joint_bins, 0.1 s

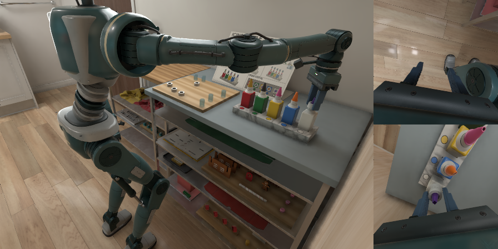R joints 89 61 -79 35 -99 96 -157, 474 -643 987, -1 0 -100, 76 65 -1, 34. L joints 26 40 -117 73 -162 28 -86, 144 290 462, -1 0 -100, -1 -100 0, 61. Torso joints 395. Base. Camera -311 -790 1309, 61 59 -53, 70 -71 1

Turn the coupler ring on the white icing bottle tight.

128 128 128 128 128 128 128 54 128 128 128 128 128 128 128 142 128 128 128 128
